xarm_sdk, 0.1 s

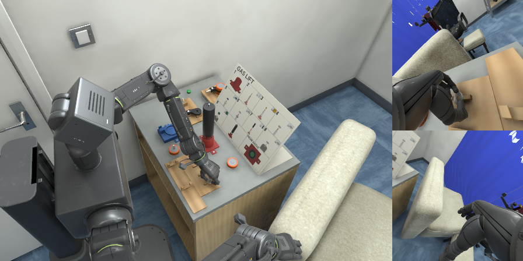R 466 -326 1046, 0 0 -100, 100 0 0, 81, tips 13 -10 103, 18 89 104, 3 90 105, -11 90 102, -24 88 86. L 437 88 753, -1 0 -100, -67 75 0, 9, tips 15 -23 90, 15 -54 92, 5 -36 57, -8 -33 51, -18 -33 46. Base. Camera 191 -519 1865, 19 61 -77, 95 -31 -1
right.set_servo_cartesian([466.0, -325.6, 1046.4, -179.8, 0.0, 90.1])
right.set_gripper_position(850)
right.move_thumb(12.5, -10.4, 103.3)
right.move_index(17.7, 89.0, 104.3)
right.move_middle(3.3, 89.6, 105.3)
right.move_ring(-10.5, 89.9, 102.2)
right.move_little(-23.7, 87.8, 85.8)
left.set_servo_cartesian([436.5, 87.8, 752.5, 179.7, -0.3, -138.3])
left.set_gripper_position(97)
left.move_thumb(14.8, -23.2, 90.5)
left.move_index(15.0, -53.7, 91.9)
left.move_middle(5.2, -36.4, 56.8)
left.move_ring(-8.0, -33.5, 51.4)
left.move_little(-17.5, -33.0, 46.4)
base.move(0.0, 0.0, 0.0)

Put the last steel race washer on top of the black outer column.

right.set_servo_cartesian([466.2, -325.5, 1046.3, -179.8, -0.1, 90.1])
left.set_servo_cartesian([436.4, 87.8, 753.0, 179.7, -0.3, -138.3])
left.set_gripper_position(0)
left.move_thumb(14.8, -27.0, 88.6)
left.move_index(15.8, -48.3, 89.3)
left.move_middle(5.2, -36.4, 54.1)
left.move_ring(-8.0, -33.5, 49.9)
left.move_little(-17.4, -33.0, 44.9)
base.move(0.0, 0.1, 0.0)
